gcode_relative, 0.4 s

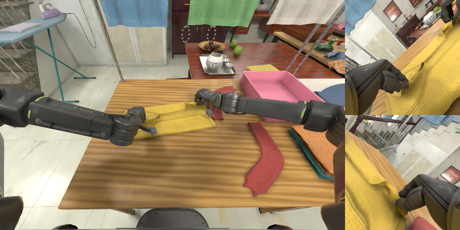R 616 -125 812, 37 23 -90, 77 47 43, 0, tips 13 30 105, 18 41 105, 7 41 105, -11 38 102, -24 40 92. L 482 128 825, 31 1 -95, -95 -4 -31, 0, tips 13 -34 106, 18 -44 106, 4 -40 106, -10 -38 102, -23 -40 92. Base. Head 0 48. Camera 132 0 1251, 67 0 -75, 0 -100 0

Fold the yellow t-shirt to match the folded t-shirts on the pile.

T1 M100 (thumb) -1.3 -2.1 2.6
T1 M100 (index) -0.2 1.7 1.2
T1 M100 (ring) 0.0 1.2 0.1
T2 G91 G1 X0.9 Y0.8 Z-0.7 A0.0 B0.0 C0.0 S0.3
T2 M100 (thumb) -0.7 1.8 2.5
T2 M100 (index) -0.1 -1.7 1.2
T2 M100 (middle) 0.2 -1.8 0.8
T2 M100 (little) -1.1 -0.7 0.0
